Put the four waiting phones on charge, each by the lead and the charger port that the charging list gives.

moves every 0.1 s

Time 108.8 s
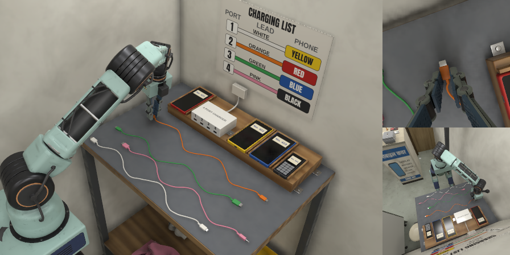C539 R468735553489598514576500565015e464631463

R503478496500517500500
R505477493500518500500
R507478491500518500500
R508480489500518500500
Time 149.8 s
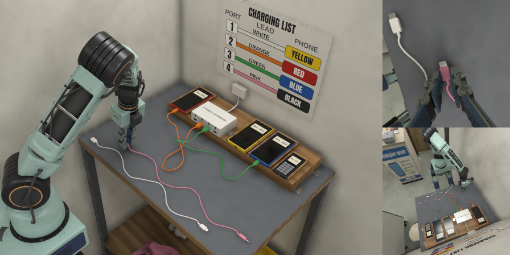C539 R447737516488599512571500570015e456612441

R503481500500510500500
R506477500500514500500
R510474499500517500500
R516475499500518500500
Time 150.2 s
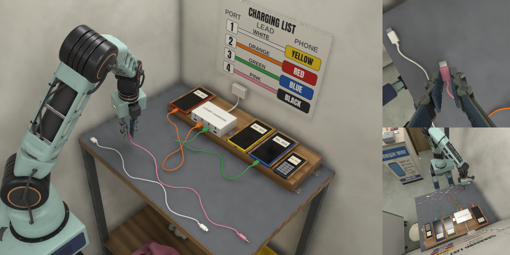C539 R451726516492599515585499552015e448606436

R520477499500518501500
R523481498500518501500
R525484498500518500500
R527486498500518500500
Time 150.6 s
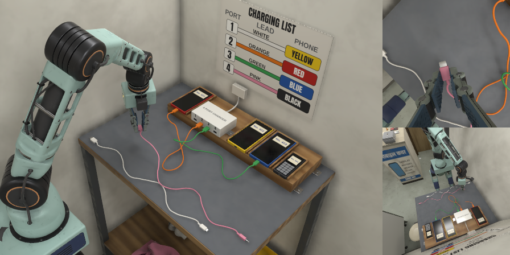C539 R461718515495598517596500526015e443602432

R528489498500518500500
R530493498500518500500
R530497498500518499500
R531500497500518499500
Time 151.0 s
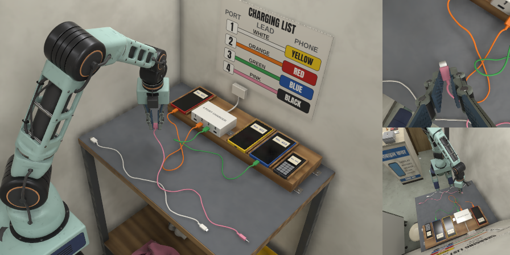C539 R474716514500598518600500499015e443602432

R531502497500518500500
R531504497500519500500
R530506498500518499500e510507505
R529507498500518499500
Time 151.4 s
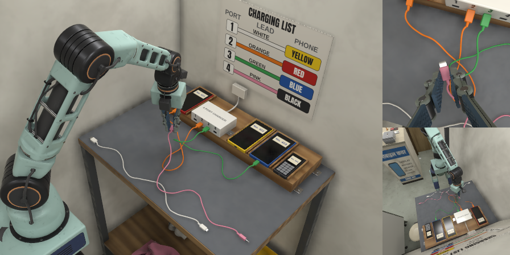C539 R486717513504598517597500474015e446604434

R530508497500519500500
R529509498500518500500
R528510498500518499500
R525510498500518499500
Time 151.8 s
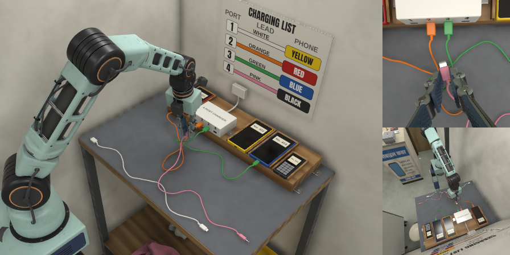C539 R500722511509599515584500445015e451608438

R521509498500517499500
R516507499500515499500
R510504499500511500500
R504502499500506500500
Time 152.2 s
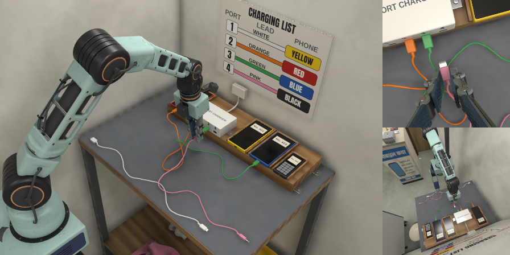C539 R506725511512599512571500430015e453610441

R501500500
hold
hold
R509504504
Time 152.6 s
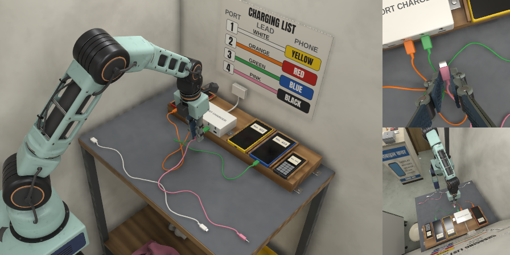C539 R507725511512598512571500429015e453610442

R517507508
R519507509
R516505509
R513503509
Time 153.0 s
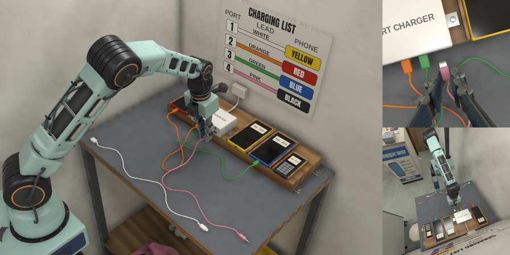C539 R515727515512599512571500429015e459616445

R510502508
R508500507
R506500506
R505500505
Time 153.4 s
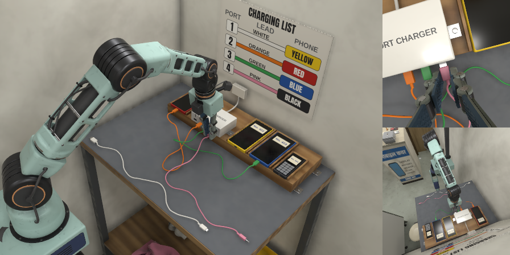C539 R518728518512599512571500429015e461619447

R505500505
R508500508
R510500510
R509500509
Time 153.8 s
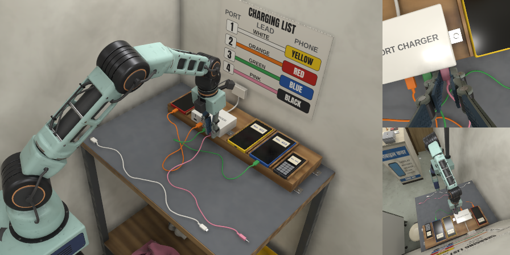C539 R520728519511599511571500429015e463621449

hold
hold
R502500502
R498501498
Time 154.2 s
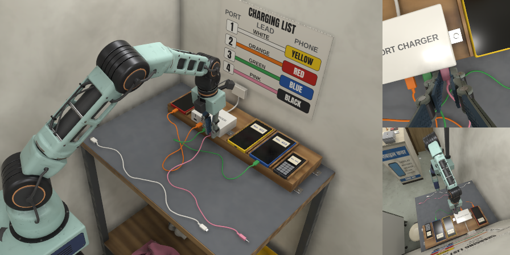C539 R519728519512599512571500429015e463621449

R498500498
R498500498
hold
hold
R498500498499500500510
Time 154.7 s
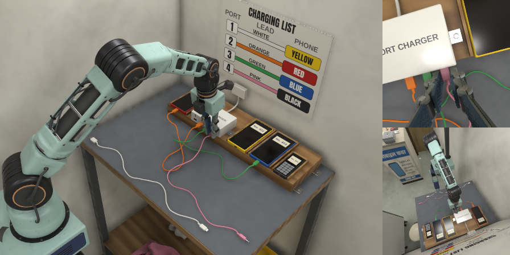C539 R519728519513598513571500429015e462620448

R498500498499500500506
hold
hold
R500495500
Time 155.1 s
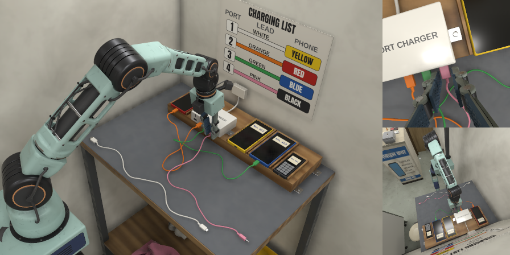C539 R519727519513598512571500429021e461619448

R499487499
R498481495500502500500
R497480490500507500500e492488489
R498481481500512501519e489486486
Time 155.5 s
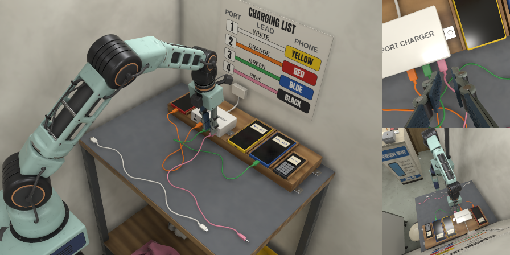C539 R518720516513598511567499426021e459616445

R502482469500516501500
R505486461500518500500
R507491459500518500500
R509496459500518501500
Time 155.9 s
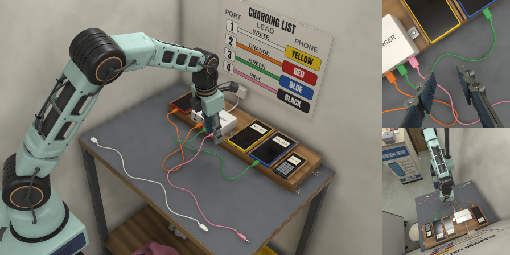C539 R520714498516598508543500410040e452609439

R510498458500518501500
R509500458500518500500
R510501458499518500500
R510503459499518500500
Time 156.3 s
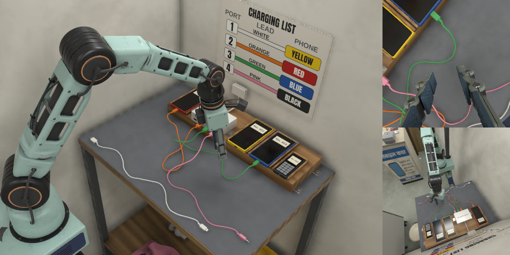C539 R524714480517598503516500401040e448605434

R510506458499519500500
R510506459500518500500
R510507459500518500500
R510507459500518500500
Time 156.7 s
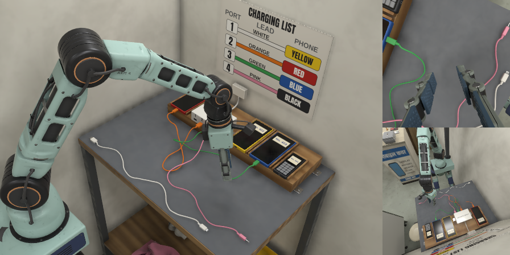C539 R528717464518598499492501400040e447604430

R510508459499519500500
R510509459499518500500
R510510459500518500500e508503491
R510510459500519500500e509504490
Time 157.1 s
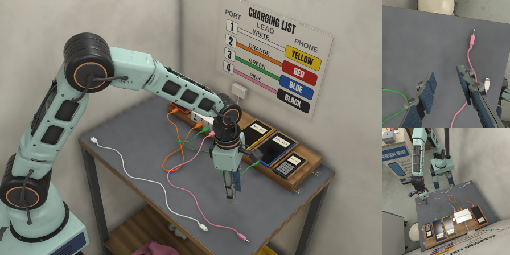C539 R533721443516599494461501408040e450605427

R510510460500518500500
R509510463499518500500
R507509466499518500500
R505508474500516500500
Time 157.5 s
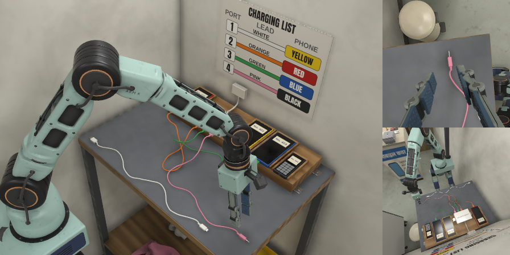C539 R536726428513599489437500422040e454608424

R504505482500513500500
R503503489499508500500
R501501496499503500500
hold
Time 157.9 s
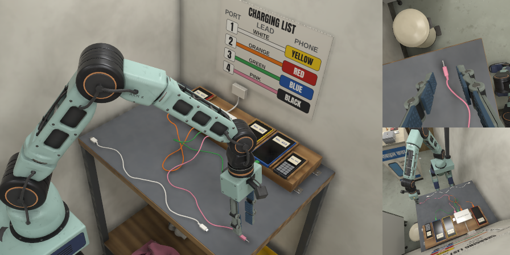C539 R537727424512599488429500429040e456609424

hold
hold
R499511503500500500480
R498521505
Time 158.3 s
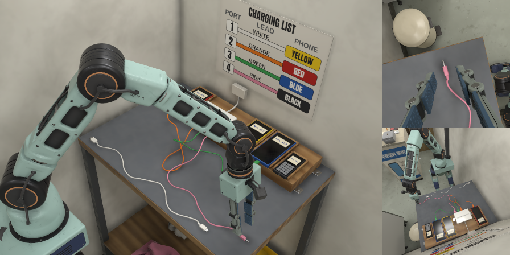C539 R537730425512599488429500429034e456609425

R498523505
R499520503
R500517501
R500515500
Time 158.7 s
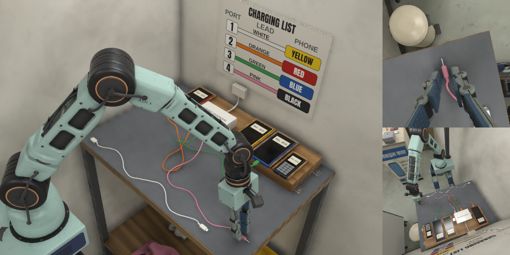C539 R536738426512599487429499429020e460613426

R500510500
R499507501
hold
hold
R500503500500500500490
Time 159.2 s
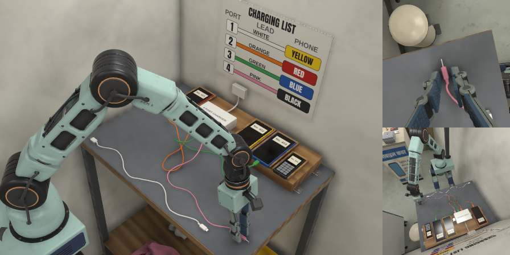C539 R536740426512598487429500429020e462614427

R500503500501500500490
R500503501501500500490
R500503502500500500486
hold
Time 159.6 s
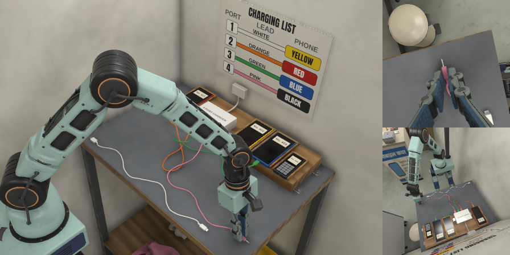C539 R536740425512599488429500429009e462614426

R500502501
hold
hold
hold
hold
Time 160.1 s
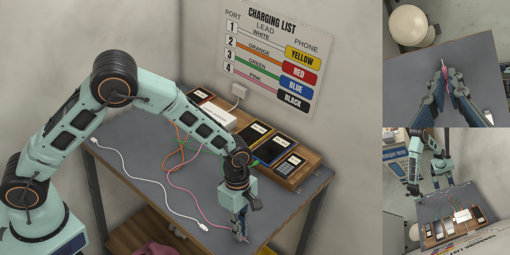C539 R536740425512598487429500429008e462614427

R500496501
R500490501
R500486500500495500500
R500485501500490500500
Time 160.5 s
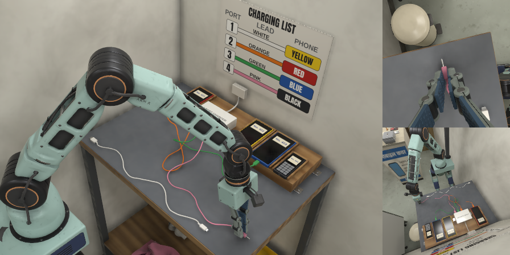C539 R536736426513598488433500426008e460612426

R501483502500486500500
R502480503500484500500
R503478507500482500500
R504479509500482500500
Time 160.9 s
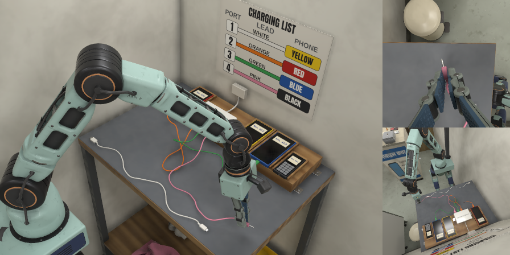C539 R537728428515598491451500413008e455608423

R506481511500482500500
R507483513500482500500
R508484516500482500500e500500492
R508487517500482500500e502501493
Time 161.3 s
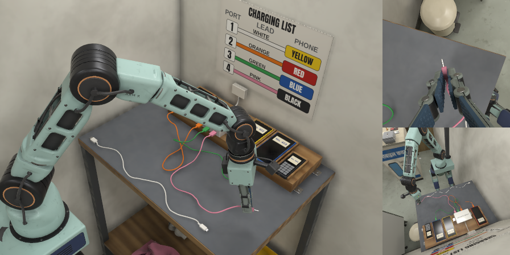C539 R541719434517598496480500402008e454607420

R509491518500481500500
R509494520501482500500
R510498521501482500500
R510502521500482500500
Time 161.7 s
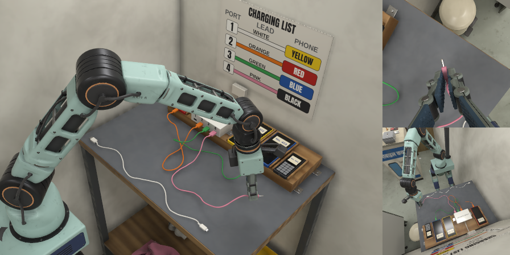C539 R545717443517598502509500400008e456609419

R510504521500482500500
R509506520500482499500
R509508519500481499500
R509509519500482500500
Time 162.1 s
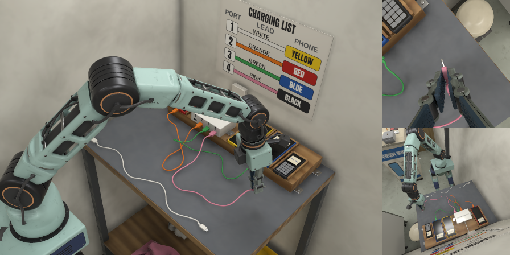C539 R549720452516598506536500407008e462614419

R509510519501482500500
R508511518501482500500
R507511516500482499500
R506509514500482499500
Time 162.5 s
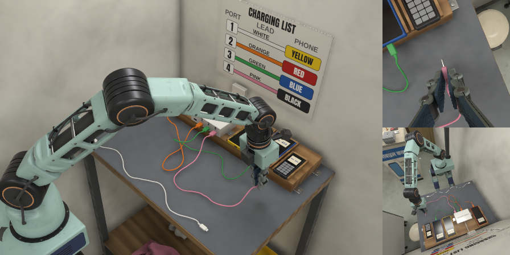C539 R552725460514598510561500421008e469620419

R504506510500486499500
R503505505500490500500
R502502503500494500500
R500501501
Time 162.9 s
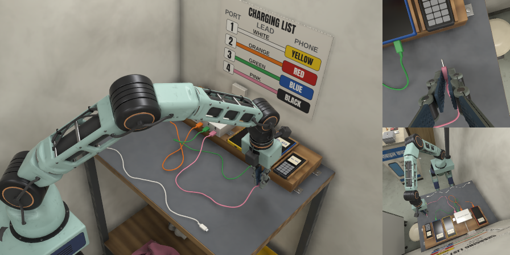C539 R554727462512598512571500429008e472623419

hold
hold
R508503503
R516507507
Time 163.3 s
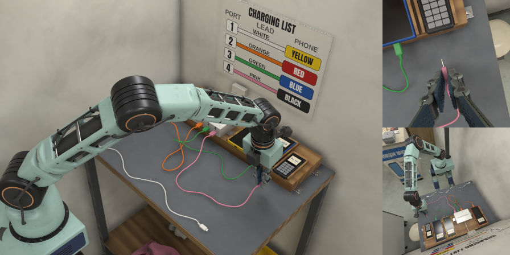C539 R555727462513598512571500429008e473624419

R519508510
R517505509
R514502509
R510502508
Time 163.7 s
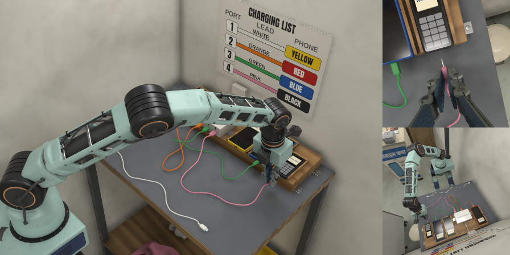C539 R562730466512599512571500429008e478632423

R508501507
R506500506
R505499505
R505500505
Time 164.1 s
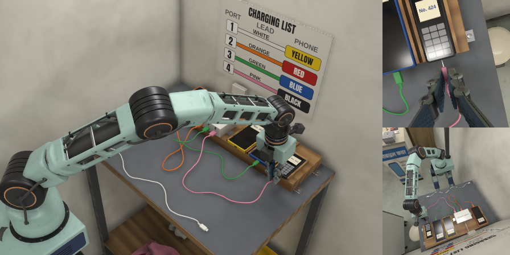C539 R565730469512599512571500429008e480635425

R506500506
R507500507
R508500508
R509500509501500499500
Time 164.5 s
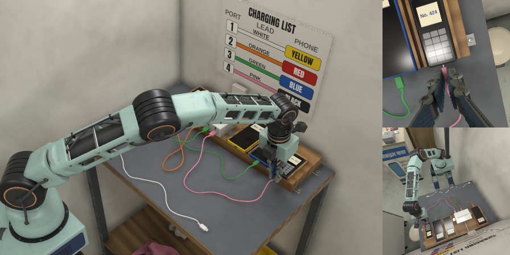C539 R567730471511599511571500429008e482638428

R508500509
hold
hold
R503500503
